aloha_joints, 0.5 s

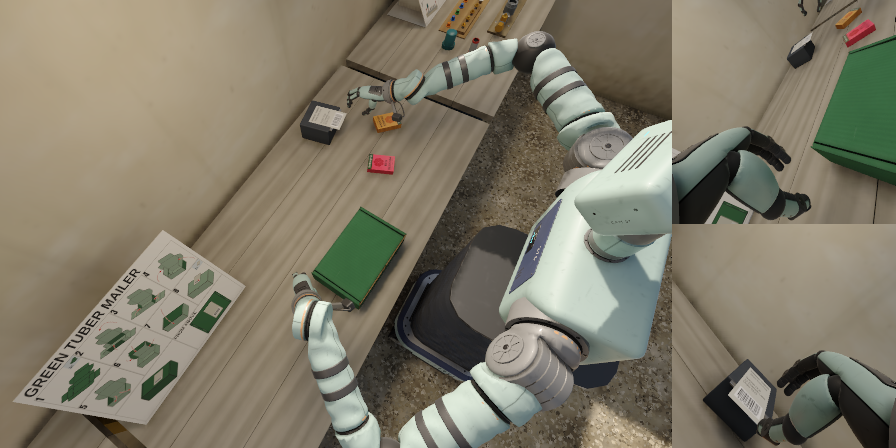R joints 87 68 -93 88 35 -27 87, 678 -270 156, 42 8 -91, 89 17 42, 40, tips 13 13 105, 18 65 105, 3 65 105. L joints 32 68 -14 112 95 -82 30, 494 302 143, 0 0 -100, -86 50 0, 39, tips 13 -14 105, 18 -65 105, 4 -66 106. Torso joints 245. Base. Camera 320 385 937, 24 -32 -92, -85 -52 -4
[0.553, 1.185, -0.246, 1.957, 1.660, -1.436, 0.522, 0.49, 0.013, -0.014, 0.105, 0.018, -0.065, 0.105, 0.004, -0.066, 0.106, 1.512, 1.192, -1.626, 1.536, 0.609, -0.472, 1.526, 0.49, 0.013, 0.013, 0.105, 0.018, 0.065, 0.105, 0.003, 0.065, 0.105, 0.245, 0.000, 0.000, 0.000]

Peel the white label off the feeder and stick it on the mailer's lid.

[0.553, 1.185, -0.247, 1.957, 1.660, -1.436, 0.523, 0.49, 0.013, -0.013, 0.105, 0.018, -0.066, 0.106, 0.004, -0.066, 0.106, 1.013, 1.106, -1.114, 1.547, -0.119, -0.510, 1.845, 0.49, 0.013, 0.013, 0.105, 0.018, 0.066, 0.105, 0.003, 0.065, 0.105, 0.244, 0.000, 0.000, 0.000]
